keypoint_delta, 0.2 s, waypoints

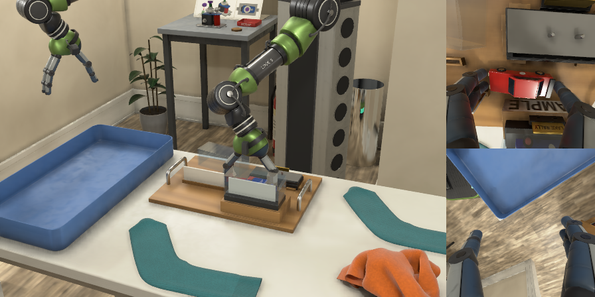R -447 484 1495, 0 100 0, -77 0 -64, 126, tips 0 -75 146, 12 74 147, -12 74 147. L 58 676 1226, 0 100 0, 90 0 -43, 109, tips 0 64 145, 12 -62 147, -12 -62 147. Base. Camera 705, -1 42 91, 100 2 0

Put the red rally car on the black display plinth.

R500500500 L500500500491500505510500496t500496501i500501500m500499500 B500500500
